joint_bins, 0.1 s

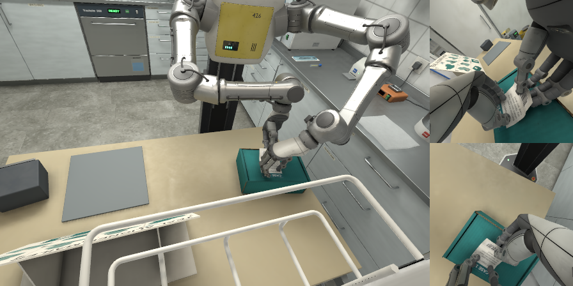R joints 72 18 -64 91 -125 96 83, 581 65 109, 82 -5 -58, -58 4 -82, 0, tips 17 42 134, 25 58 136, 6 58 136, -11 53 132. L joints 97 44 -126 85 -5 27 84, 650 56 93, 7 -1 -100, -2 100 -1, 30, tips 15 -27 134, 25 -72 135, 6 -74 136, -12 -74 132. Torso joints 806. Base. Camera 1089 -269 686, -68 16 -72, 11 99 12

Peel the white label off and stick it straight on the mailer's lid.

128 128 128 128 128 128 128 25 127 125 128 128 132 128 128 132 128 128 133 128 128 128 128 128 128 128 128 73 128 128 128 128 128 128 128 128 128 128 128 128 128 128 128 128
